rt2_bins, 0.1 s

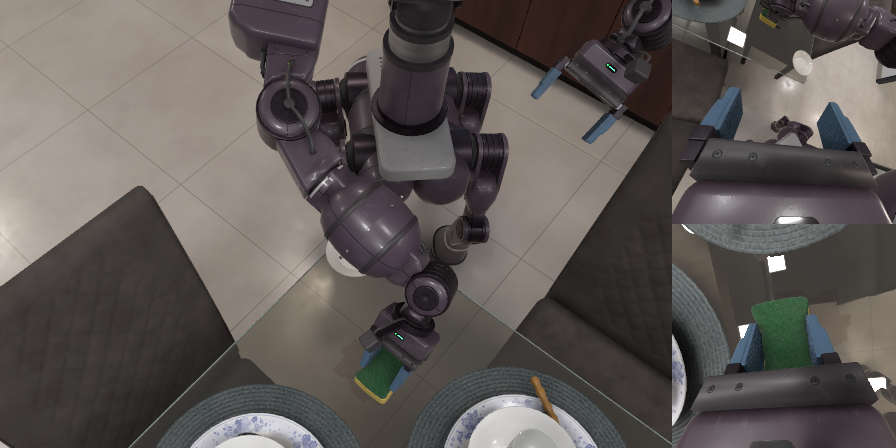R 792 -161 30, 43 -41 -80, -71 -71 -1, 52. L 502 133 306, 43 -65 -63, -60 -72 34, 94. Camera 1136 -262 1038, -53 3 -85, 7 100 0

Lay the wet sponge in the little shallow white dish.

0 120 121 128 128 128 128 119 128 128 128 128 128 128 0
